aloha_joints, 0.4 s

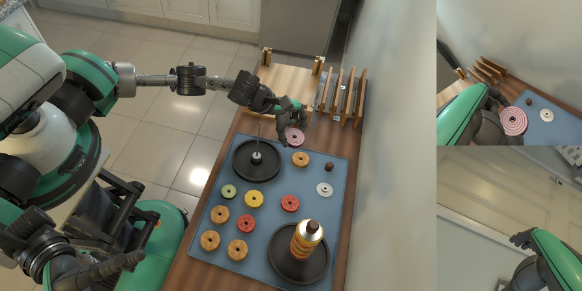R joints 52 -2 -1 139 -20 -88 100, 505 -250 460, 93 32 17, 34 -93 -11, 96, tips 15 -12 123, 21 106 124, 4 106 125, -13 107 122, -28 104 102. L joints 74 36 -39 94 27 -107 93, 633 255 209, 33 -21 -92, -48 -88 3, 34, tips 15 -13 125, 15 -79 125, 6 -45 64, -10 -42 57, -22 -41 52. Torso joints 229. Base. Camera 641 -253 855, -24 53 -82, 94 34 -6
[1.287, 0.627, -0.683, 1.649, 0.473, -1.874, 1.618, 0.35, 0.015, -0.013, 0.125, 0.015, -0.079, 0.125, 0.006, -0.045, 0.064, -0.010, -0.042, 0.057, -0.022, -0.041, 0.052, 0.900, -0.034, -0.024, 2.422, -0.352, -1.529, 1.742, 1.00, 0.015, -0.012, 0.123, 0.021, 0.106, 0.124, 0.004, 0.106, 0.125, -0.013, 0.107, 0.122, -0.028, 0.104, 0.102, 0.229, 0.000, 0.000, 0.000]

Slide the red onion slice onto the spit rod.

[1.084, 0.853, -0.416, 1.981, 0.730, -1.748, 1.503, 0.19, 0.016, -0.020, 0.123, 0.015, -0.072, 0.125, 0.006, -0.045, 0.064, -0.010, -0.041, 0.058, -0.021, -0.041, 0.052, 0.897, -0.034, -0.027, 2.423, -0.354, -1.528, 1.743, 1.00, 0.015, -0.012, 0.123, 0.021, 0.106, 0.124, 0.004, 0.106, 0.125, -0.013, 0.107, 0.122, -0.028, 0.104, 0.102, 0.230, 0.000, 0.000, -0.001]
